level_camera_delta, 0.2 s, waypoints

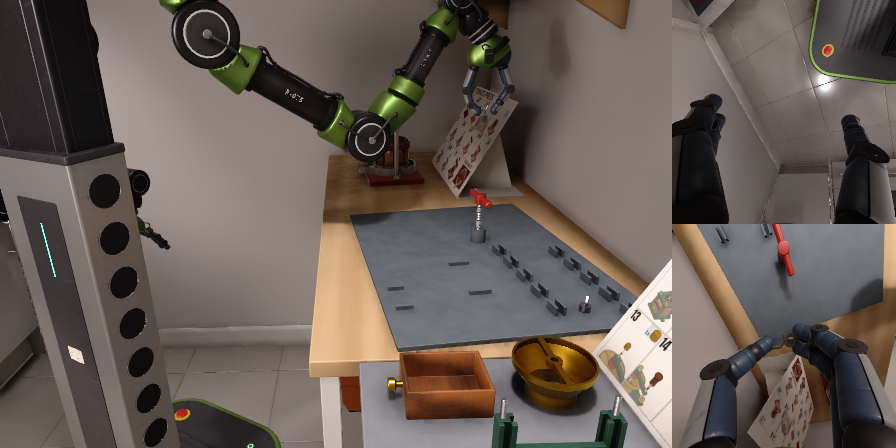R 328 173 1144, 0 100 0, -98 0 18, 18, tips 0 -18 145, 12 18 146, -12 16 146. L -571 593 1312, 15 95 26, -48 30 -82, 126, tips 0 75 145, 12 -74 147, -12 -74 147. Base. Camera 1339, -1 36 93, 100 4 0

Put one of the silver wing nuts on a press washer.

R500500500500500500485t500510496i500493498m500492497 L500500500i500500500m500500500 B499497514
